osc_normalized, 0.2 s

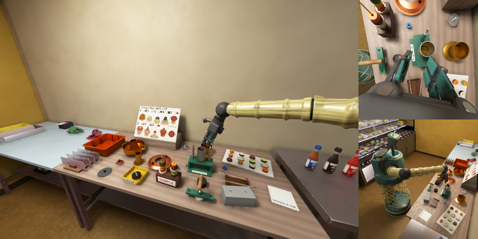R 812 -252 1070, 22 23 -95, 72 -70 0, 40. Base. Camera 143 -9 1451, 94 -8 -32, -8 -100 0

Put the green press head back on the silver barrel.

[-0.248, 0.091, -0.039, -0.015, 0.026, -0.303, 0.30, 0.000, 0.000, 0.000]
